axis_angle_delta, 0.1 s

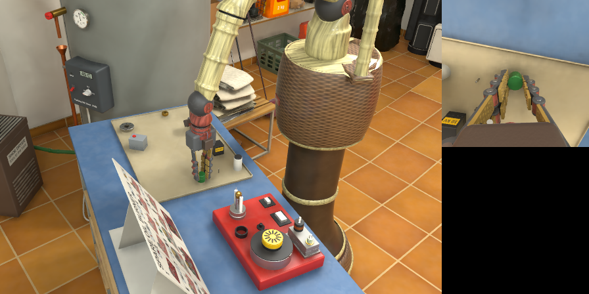R 543 300 37, 0 0 -100, 88 48 0, 25. Base. Camera 685 1513 997, -14 -81 -57, -99 15 2

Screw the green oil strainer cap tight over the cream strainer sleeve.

position: 0.1 0.0 1.1; rotation: 0.87 -0.49 0.00 0.1; gripper: 1.6
base: 0.0 0.0 0.0
